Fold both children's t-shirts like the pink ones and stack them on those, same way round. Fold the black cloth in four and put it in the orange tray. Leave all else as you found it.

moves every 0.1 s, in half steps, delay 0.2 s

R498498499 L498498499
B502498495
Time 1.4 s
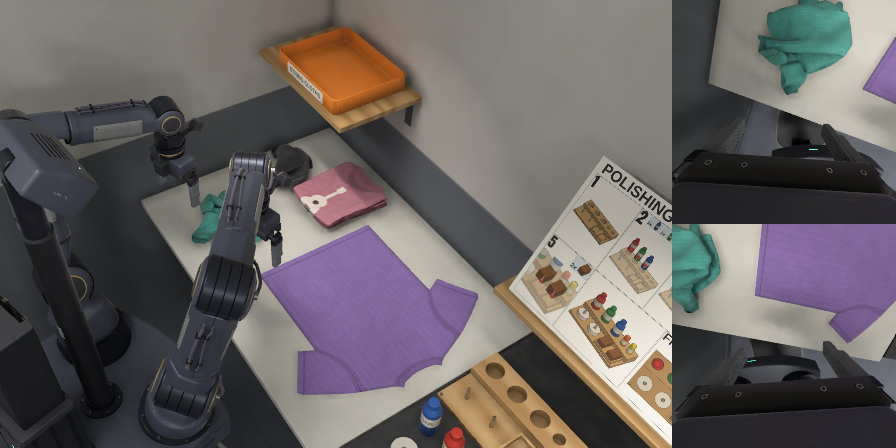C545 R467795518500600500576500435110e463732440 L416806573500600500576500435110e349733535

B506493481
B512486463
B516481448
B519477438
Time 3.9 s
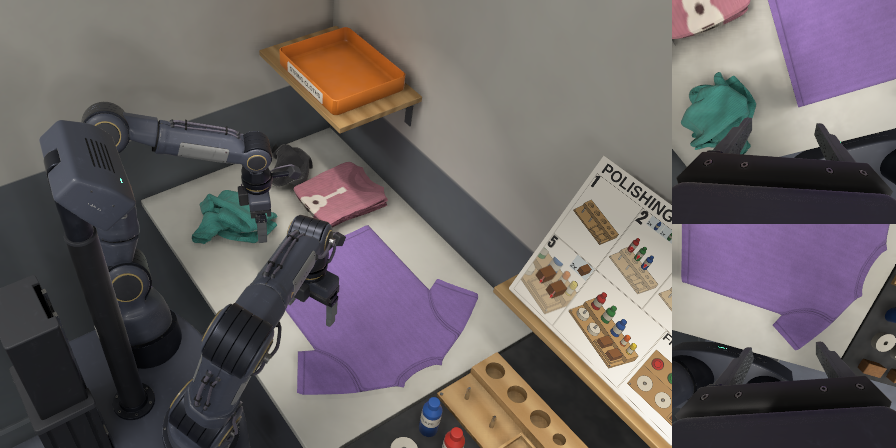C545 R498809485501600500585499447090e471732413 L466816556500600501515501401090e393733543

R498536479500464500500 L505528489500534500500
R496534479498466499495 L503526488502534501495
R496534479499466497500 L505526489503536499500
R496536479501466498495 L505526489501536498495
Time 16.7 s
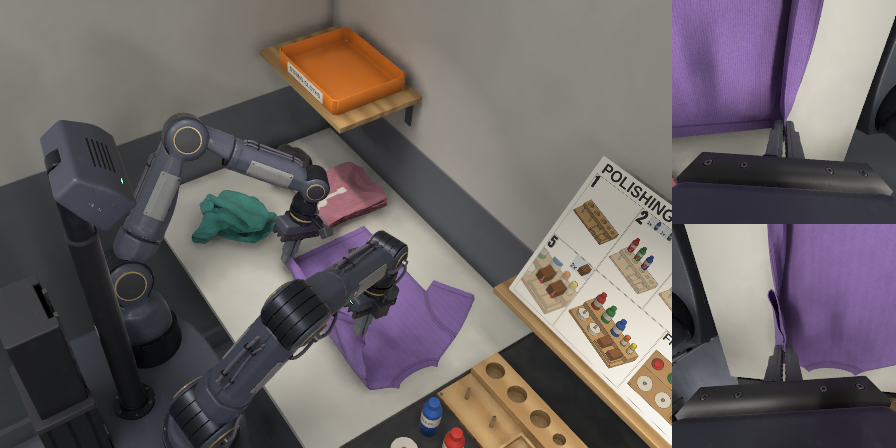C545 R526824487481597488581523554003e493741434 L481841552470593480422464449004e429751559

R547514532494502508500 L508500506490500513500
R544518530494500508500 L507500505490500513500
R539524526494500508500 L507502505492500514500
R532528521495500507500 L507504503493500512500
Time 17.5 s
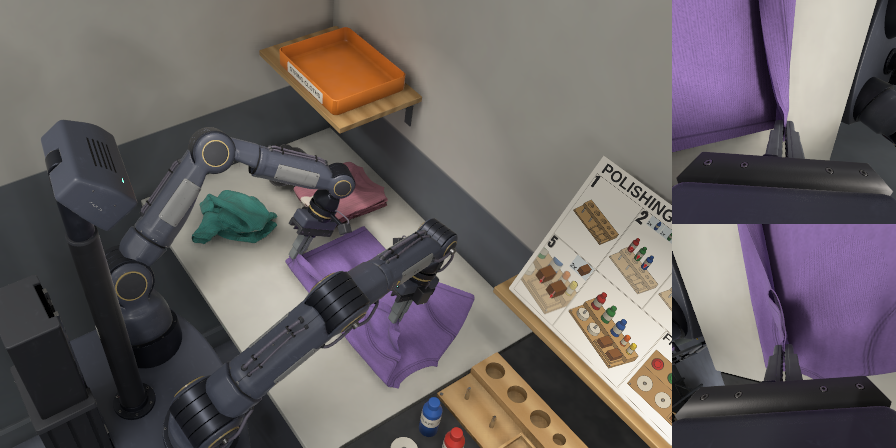C545 R546833500467592479577539551003e512764458 L486842555452582469431443455003e442764562

R507528505498500505500 L500506500494500508500
R505526504498500505500 L500506500494500508500
R501524503496500505500 L498506499495500507500
R500522500496500505500 L498506499495500507500
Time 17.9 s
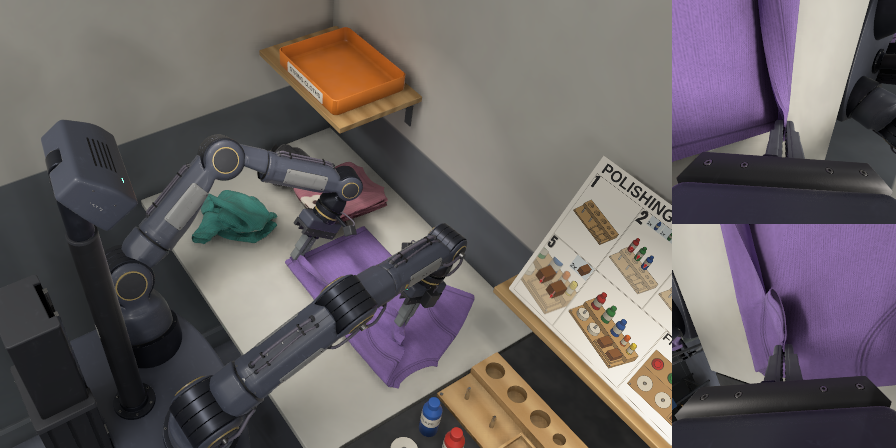C545 R549839502464590476575544550003e515770462 L486843555447578465435437457003e445768562

R499512497 L498502499
hold
hold
hold
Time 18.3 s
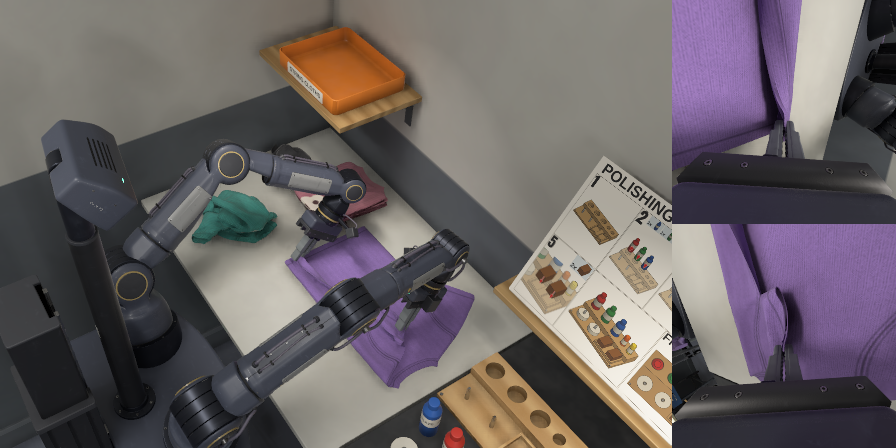C545 R549843502461588474574547549003e516775464 L487844555444574463438433459003e448771563

R491496496 L496498498
R484494491 L493498495
R481494488 L492498494
R485494489 L492498494
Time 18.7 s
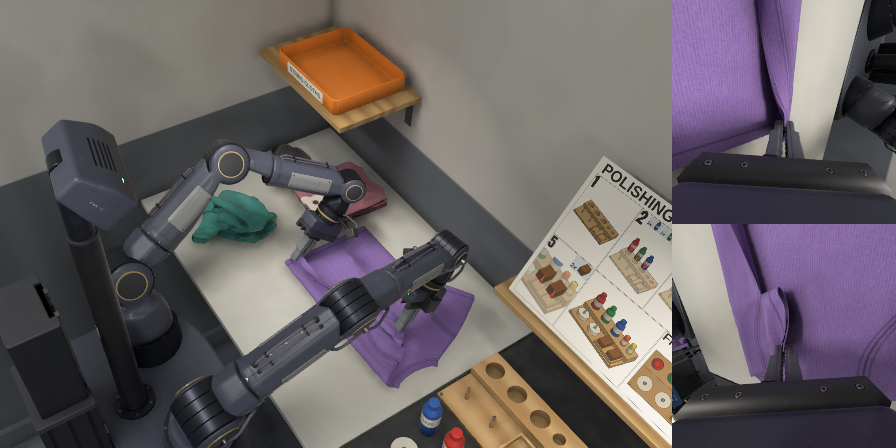C545 R548843502461588474574547549003e516775464 L486844555444574463438433459003e447771563

R488496493
R491498496500500500510 L496498498500500500510
R495500498500500500505 L496498498500500500505
R499500497500500500511 L496496498500500500511
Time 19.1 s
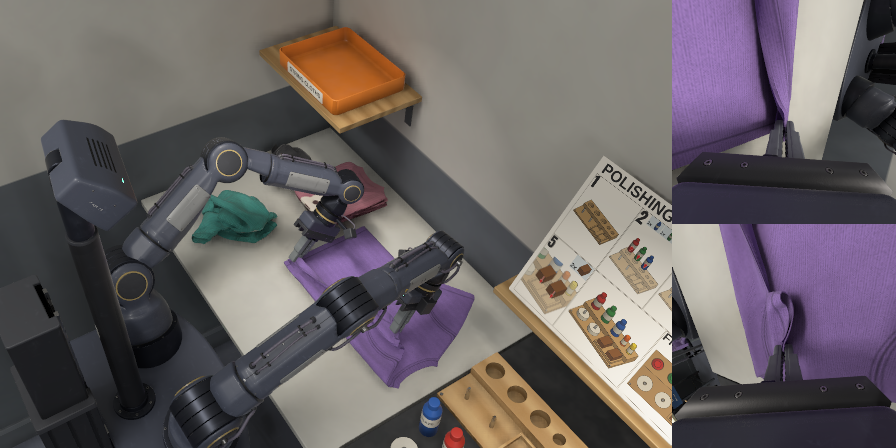C545 R546842500461588474574547549003e515771461 L485844554444574463438433459003e447770563

R501502498
R500502500500500500509 L498496499500500500518
R500502500
hold
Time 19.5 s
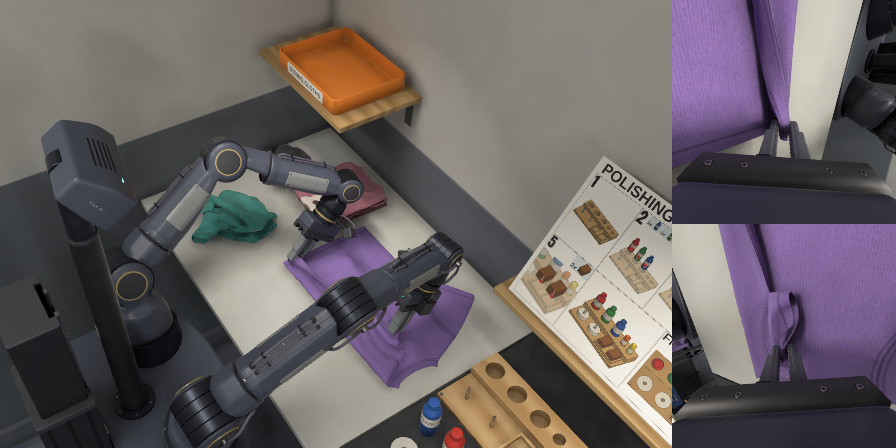C545 R546843500461588474574547549007e515770461 L485844554444574463438433459021e446769563

hold
R500498500
R503496503504500495500 L504496502
R508494506507500490504 L510492507500500500504
R517490512507500488500 L519488512
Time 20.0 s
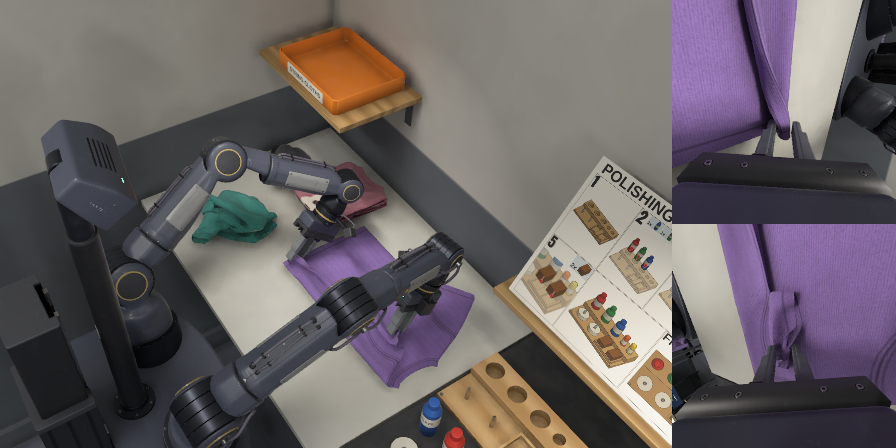C545 R546843500461588474574547549022e515771461 L485844554444574463438433459021e446769563

R525486518507500488506 L526486516500500500506
R529484519507500488500 L529484519
R527482518507500488508 L527484518e540514463
R522484514507500490500 L519488512499500502500e552500431
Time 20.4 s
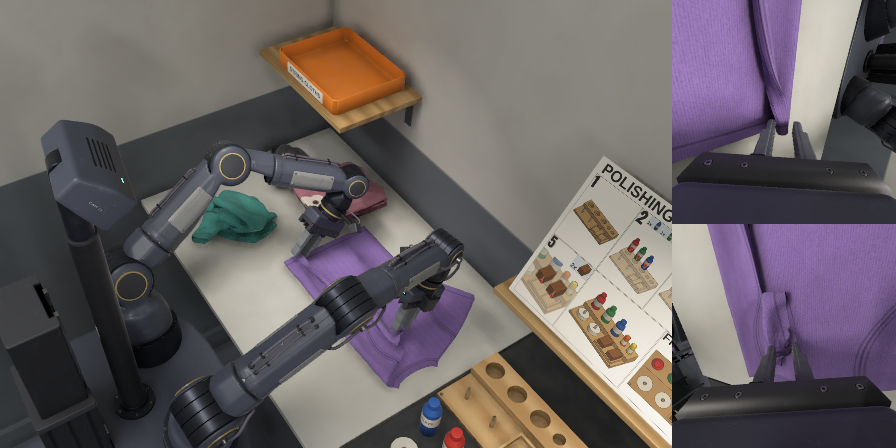C545 R550842503468592479577539551022e514769461 L489841557444574463438433459028e449772562

R518486510506500492500 L511488505500500500500e545494428
R514486508505500493500 Le521498461
R508488508504500495500 L497496501503500499503
hold
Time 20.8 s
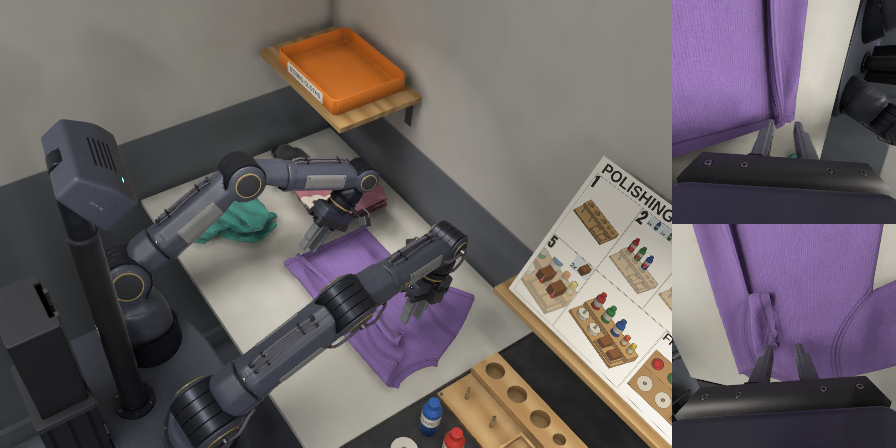C545 R555839506475595483580530552030e514769462 L494839560444574462438433459027e457773551

R498498499501500498500
L498500499
hold
hold
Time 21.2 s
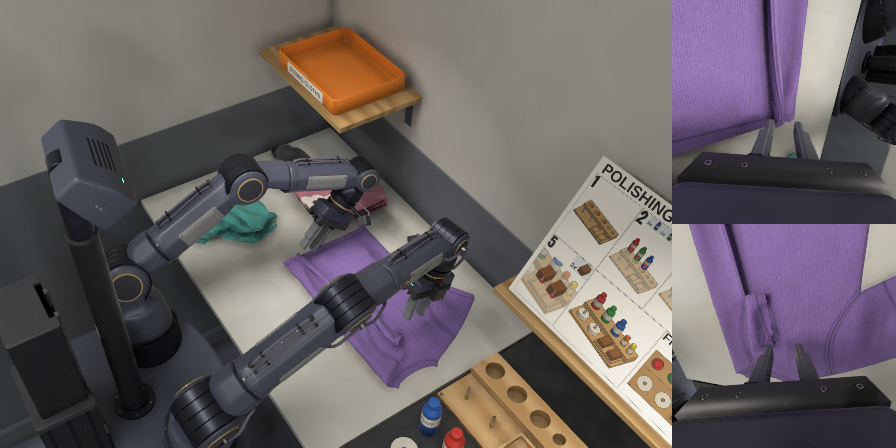C545 R556837507477596485580528553030e514769462 L494839560444574463438433459027e458772550

hold
R475500487500500500492 L502498496504500491507
R455500474501500498485 L506498496510500482514
R447498470 L507494494513500480500
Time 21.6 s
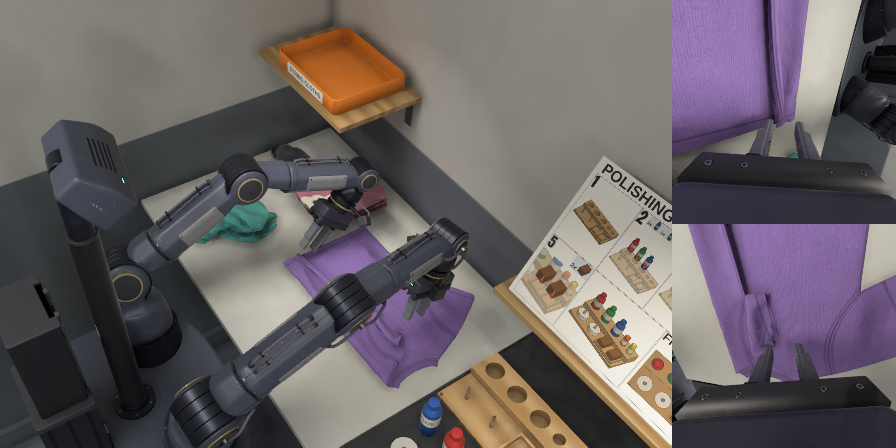C545 R556837507477596485580527553030e514769462 L494839560445575463438434459037e458772550

R453500473501500498482 L506496496513500480508
R458502477501500498500 L508498497512500481500
R461500479501500498493 L508496497513500480507
R469500482501500498500 L508496497513500480500
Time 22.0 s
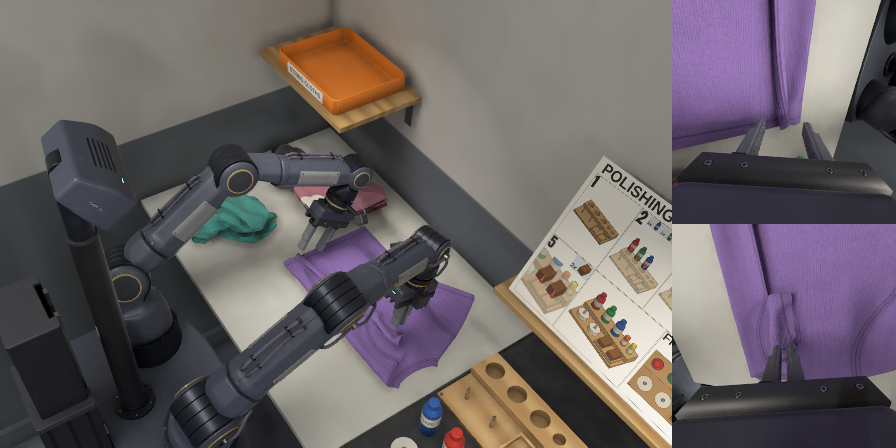C545 R545838500479597486581526553007e508757452 L496838559458586471428449453052e452762547

R473502486501500498500 L506496496513500480508
R479510489 L505498498513500480500
R482514492 L505496498513500480507
R485522494 L503498497512500481500
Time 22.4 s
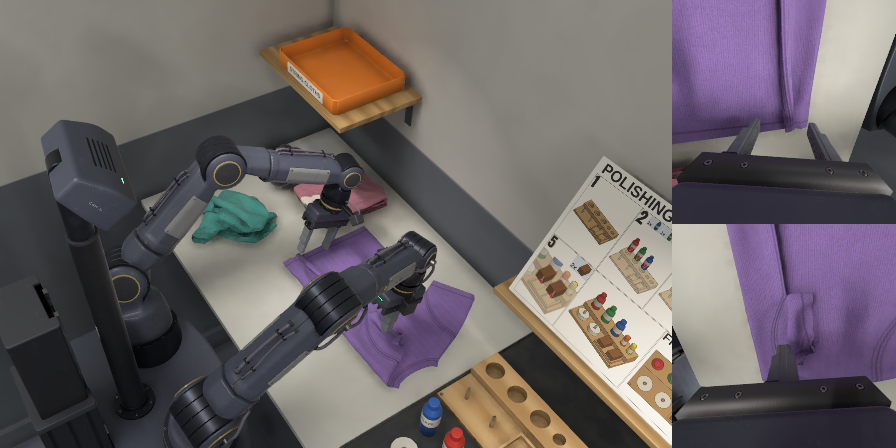C545 R540838498480597486581524553000e506753449 L498838558469593479422463449067e448756545

R487526494 L503498497512500481508
R490524493 L503498497513500480500
R493520495 L503496497513500480507
R502512501 L501496498513500480500
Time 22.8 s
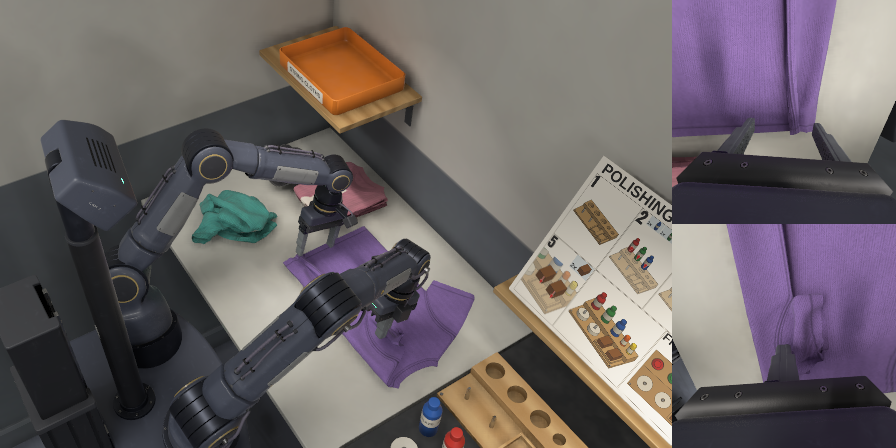C545 R537843496480597486581525553000e506753448 L499838558483598488418479446082e442749542

R508508506 L500498500512500481500
R517504512 L498498499507500488500
R524502515
R527502518
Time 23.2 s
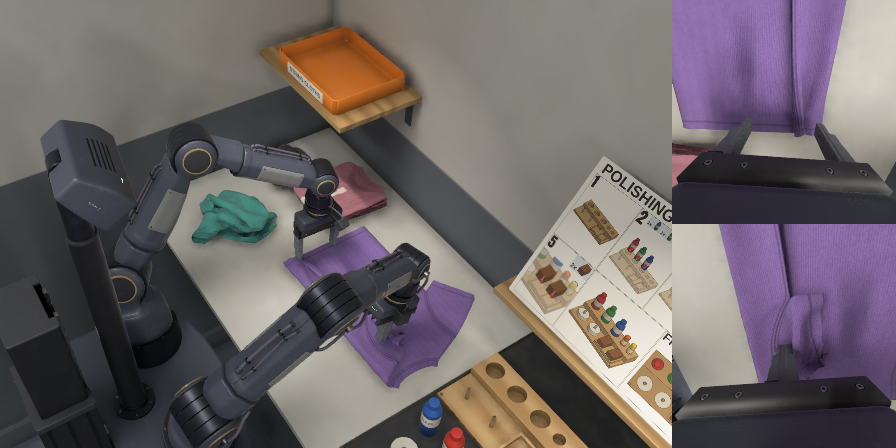C545 R538846497480597486581525553000e507754449 L499838558496600497417495445089e435743539

R527500518
R526500516
R524498515
R526500516
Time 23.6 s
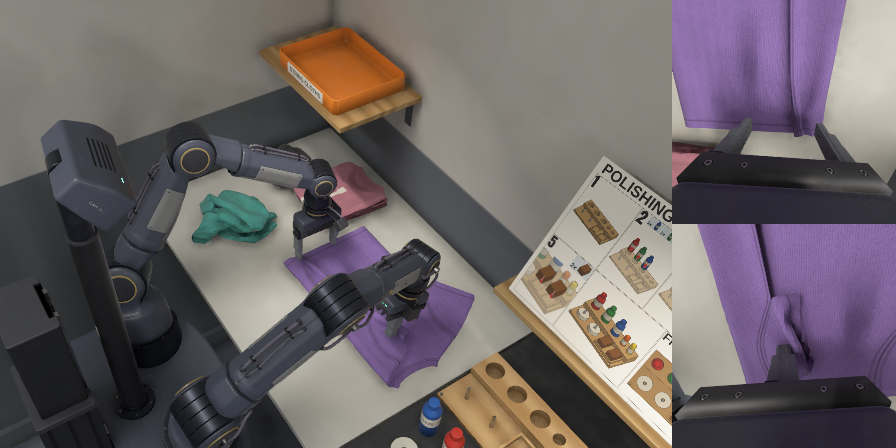C545 R544847501479597486581525553000e510758453 L499838558497600498417496445089e434743539

R527500518
R529500519
R529498519
R528498517
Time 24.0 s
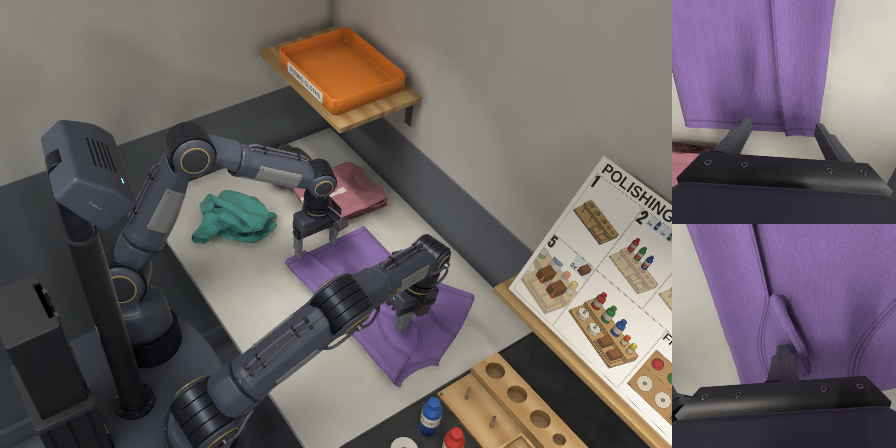C545 R550847504479597486581525553000e512763457 L499838558497600497417496445089e434743539

R526498516
R522500514
R519500511
R516498507
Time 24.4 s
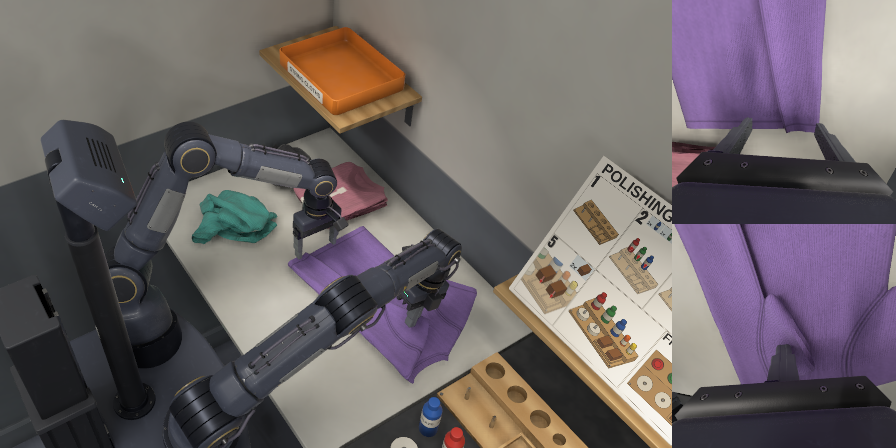C545 R556847508479597486581525553000e514770461 L499838558497600497417496445089e434743539

R511496505501500498500
R507494503504500495500
R504486502507500490500
R503476499507500488500
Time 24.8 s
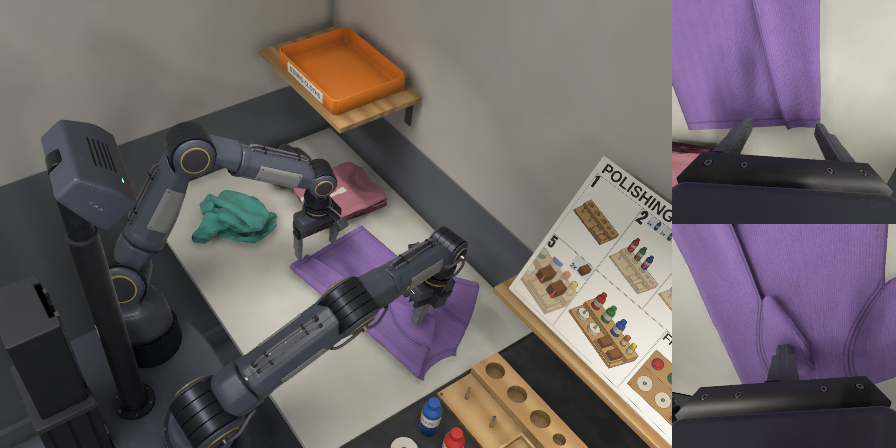C545 R559847510480597486581524553000e516774464 L499838558497600497417496445089e434743539

R503468499508500486500
R503464499509500489500
R501462498509500489500
R499476497
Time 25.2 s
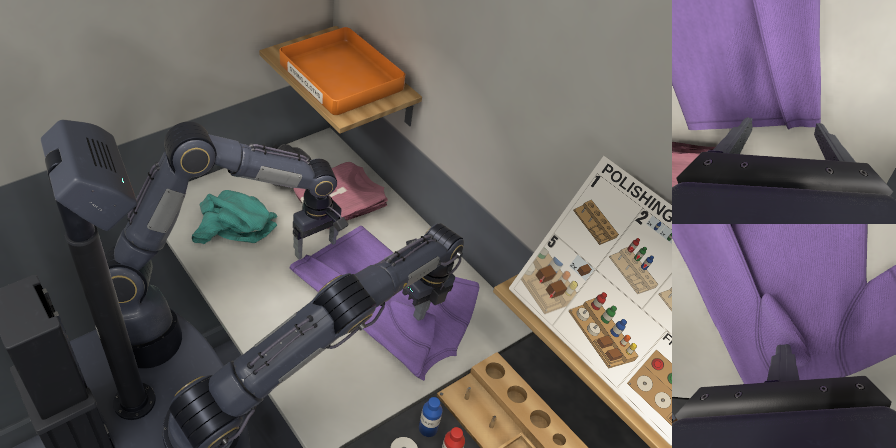C545 R561842510489599492583514554000e514768461 L499838558497600497417496445089e434743539

hold
hold
R509500504502500496510 L495504496501496498486
R516504507502500495517 L491506492501492498472
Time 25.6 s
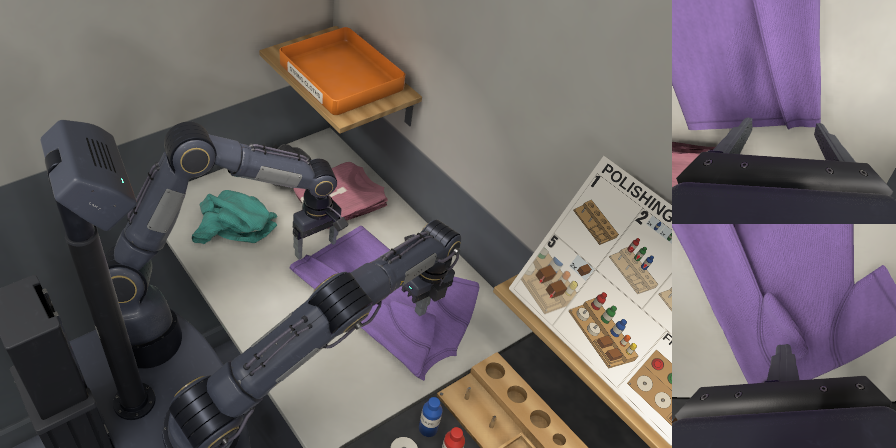C545 R561838510492600495583509555000e512763457 L499838558497600497417496445089e434743539

R520506509502500495500 L487508490503488499500
R518508508504500495526 L489510491503488499460
R516508507504500495500 L491510492502488496465
R513508506502500495521 L492508494502488496466
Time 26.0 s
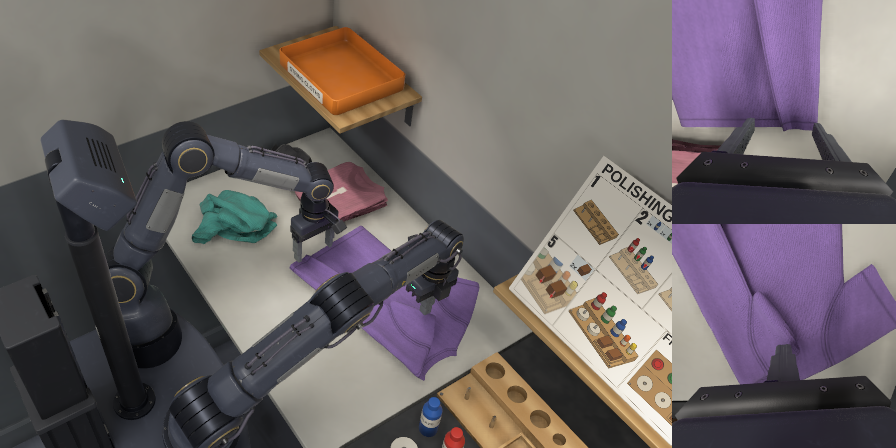C545 R564839512495600497583506555006e512765459 L497839556498600498420497440075e433742538

R508508506502500495500 L493508495501488498500
R505510504504500495500 L495510496501490498500
R502510501 L496512498501492498500
R499510497501500498500 L498512499
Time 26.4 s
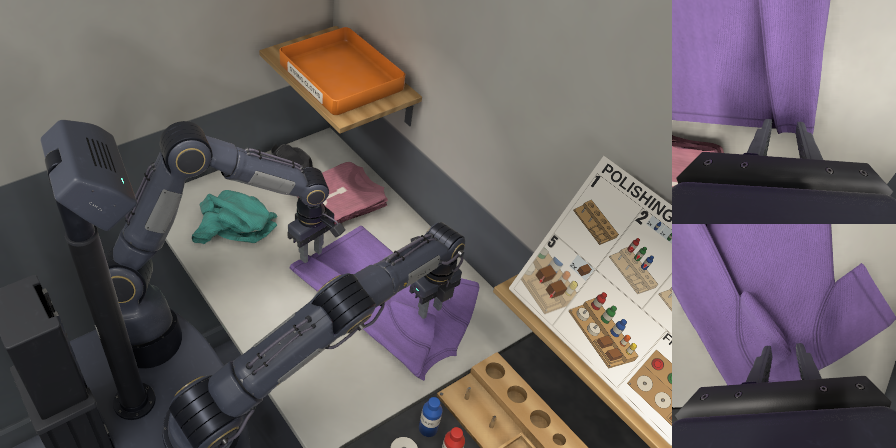C545 R567841513499600499584502555034e513766459 L496841555500600499426499433034e432741537

R498512499 L498512499
R498514499 L498512499
R498514499 L498512499
R498514499 L498514499
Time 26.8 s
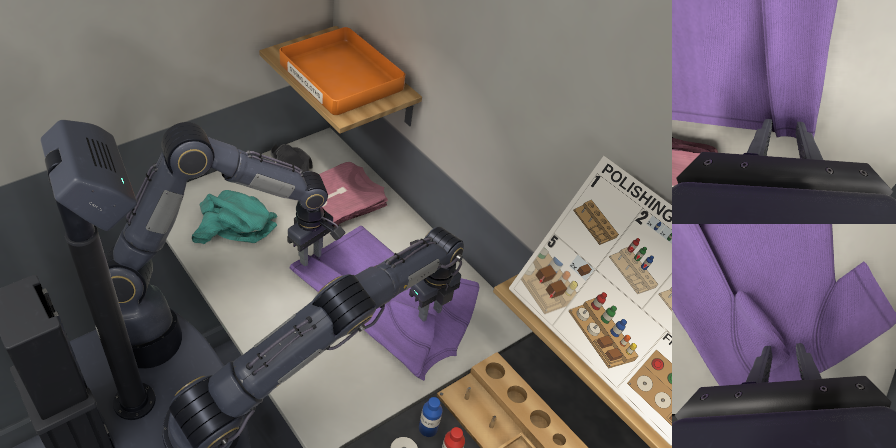C545 R568844513500600500583500555034e513766459 L496844555501600499427500431034e433742537

R498514499 L498514499
R498514499 L498512499
L498508499
hold
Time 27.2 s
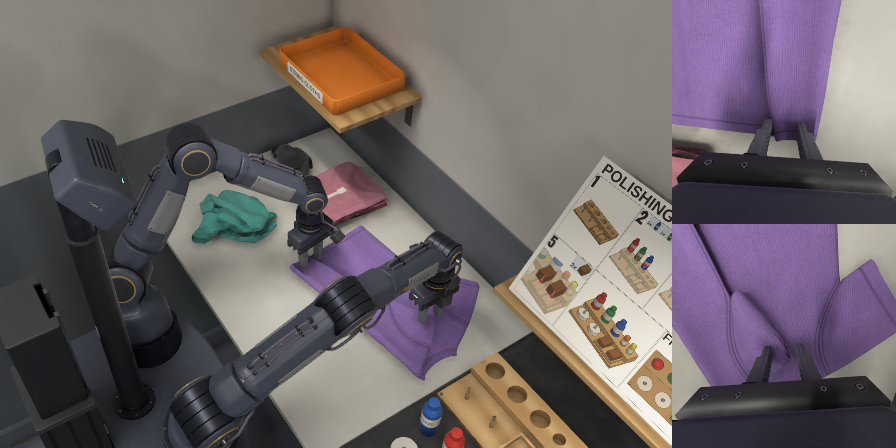C545 R567847513500600500584500555034e514767459 L496847555501600499427500431034e434743537

R498498499
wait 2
R496498498500500500493 L496498498500500500493
R493498495500500500486 L495498496500500500490
R492498494 L493498495500500500490
R493498495500500500482 L493498495
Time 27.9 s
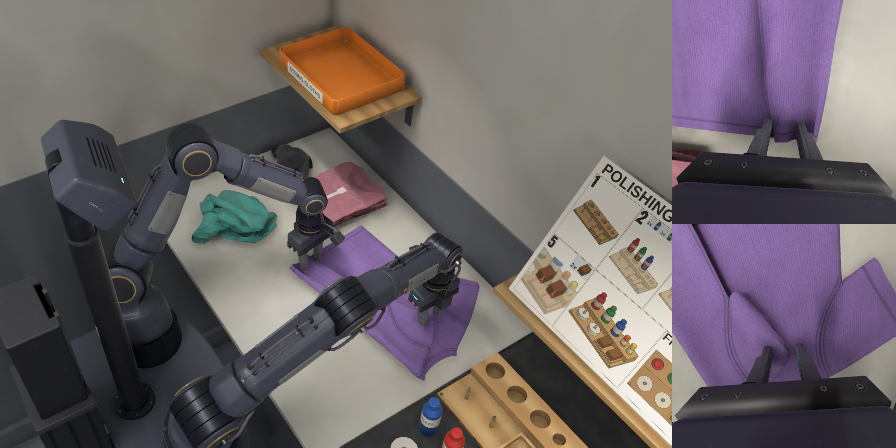C545 R567848513500600500584500555034e514768459 L496848555500600499427500431034e435743538

R493500497 L493498495500500500490e502498490
R491500496500500500495 L493498495500500500490e502498490
R492498494 L494498493500500500491e500498496
R493498495500500500495 L493498495500500500493
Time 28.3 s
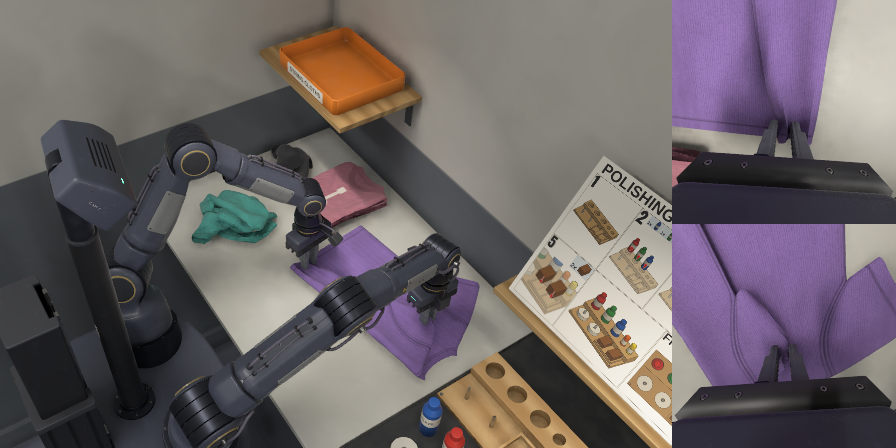C545 R566848512500600500584500555014e514767458 L495848554500600499427500431017e434742537

R493500495 L493500495
L493500495500500500495
R495498498
R496500498
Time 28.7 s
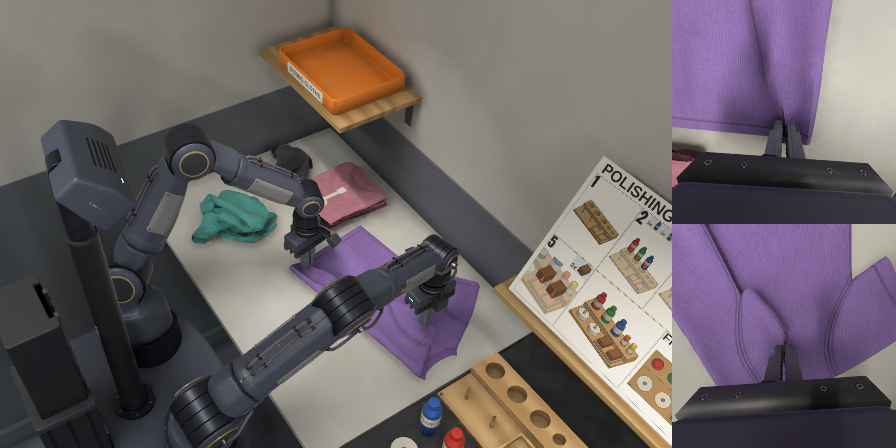C545 R565848511500600500584500555004e513765457 L494848553500600499427500431005e434742536

hold
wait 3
R498496499 L498498499
R497484497 L496492498
R495472496 L497486497
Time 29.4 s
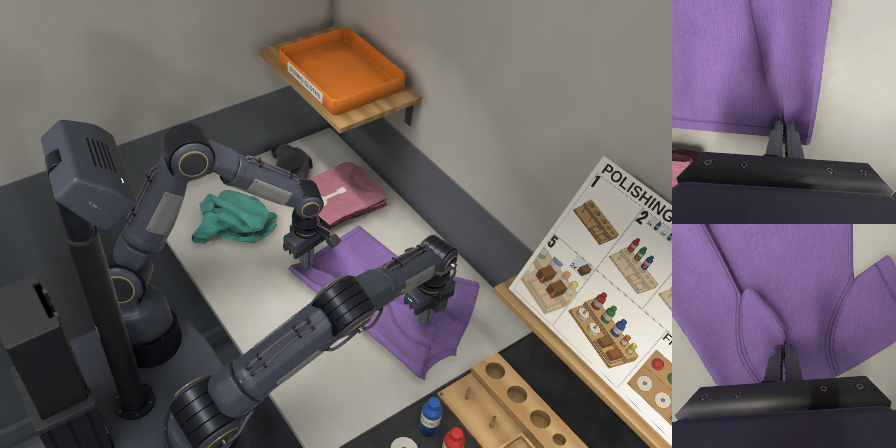C545 R565848511500600500584500555004e513765457 L494848553500600499427500431003e434741536

R492464494 L495484496
R488464493 L495484496
R487466490 L493486495
R486468487 L492488494
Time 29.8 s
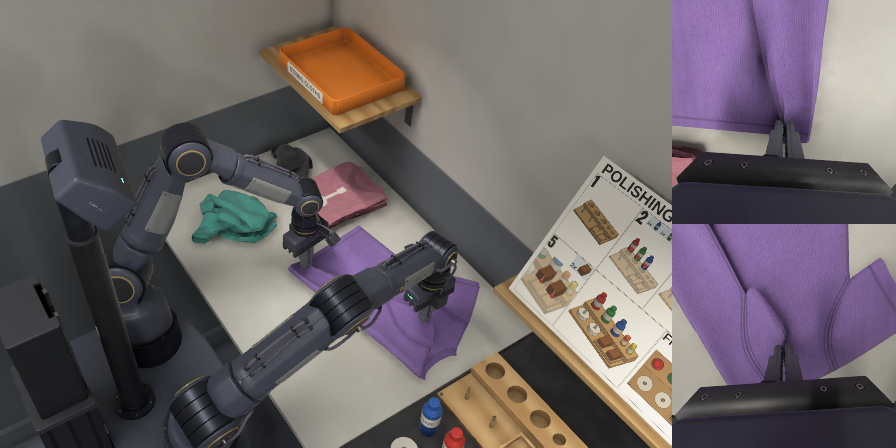C545 R564843510500600500584500555004e512763456 L493846552500600499427500431003e432741535

R482468486 L492490494
R479470484 L490490493
R474470480 L489490491
R469470476 L489490491
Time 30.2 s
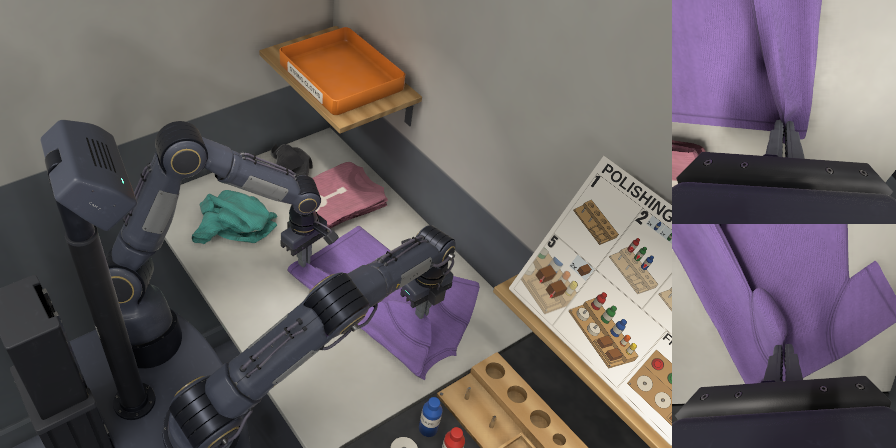C545 R561837508500600500584500555004e509758453 L492844551500600499427500431003e430739535

R465470471 L487490490
R461472470 L485492489
R455474467 L483494488
R452474464 L486494487
